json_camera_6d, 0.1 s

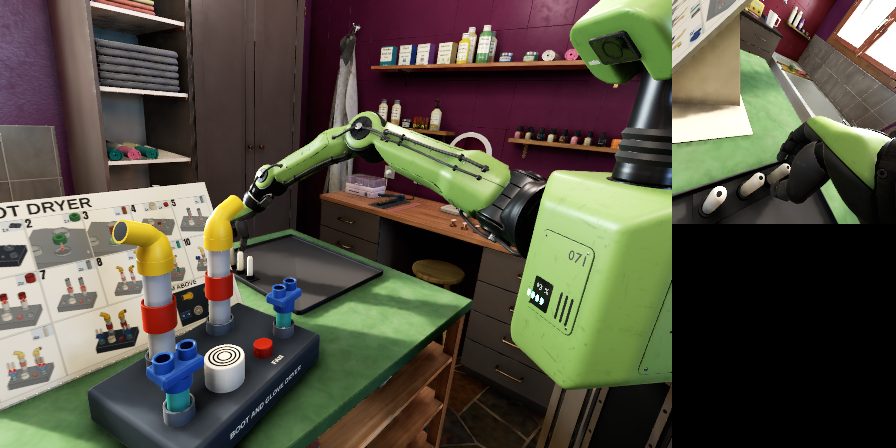R -279 74 969, -7 95 29, -100 -6 -5, 29, tips 15 25 125, 23 68 125, 6 69 125, -10 40 66. Base. Camera 431, 7 -95 -30
{"arm": {"position": [-0.279, 0.074, 0.969], "rotation": [0.028, 0.294, -0.955, -0.997, -0.056, -0.046], "gripper": 0.029, "thumb": [0.015, 0.025, 0.125], "index": [0.023, 0.068, 0.125], "middle": [0.006, 0.069, 0.125], "ring": [-0.010, 0.040, 0.066]}, "base": [0.000, 0.000, 0.000]}

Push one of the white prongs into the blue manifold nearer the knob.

{"arm": {"position": [-0.279, 0.075, 0.969], "rotation": [0.030, 0.292, -0.956, -0.997, -0.055, -0.048], "gripper": 0.022, "thumb": [0.015, 0.033, 0.124], "index": [0.023, 0.064, 0.125], "middle": [0.006, 0.065, 0.125], "ring": [-0.010, 0.040, 0.066]}, "base": [0.000, 0.000, 0.000]}
